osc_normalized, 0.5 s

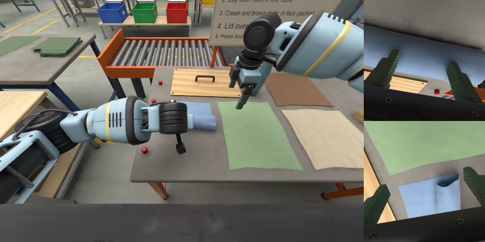R 577 -205 141, -1 0 -100, -100 1 1, 110. L 503 19 54, 54 -1 -84, 2 100 0, 71. Base. Head 0 53. Camera 197 0 478, 60 0 -80, 0 -100 0

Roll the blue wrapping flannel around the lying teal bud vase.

[0.000, 0.000, 0.000, 0.000, 0.000, 0.000, -1.00, -0.002, -0.001, -0.036, 0.000, 0.000, 0.000, -0.28, 0.000, 0.000, 0.000, 0.000, 0.000]
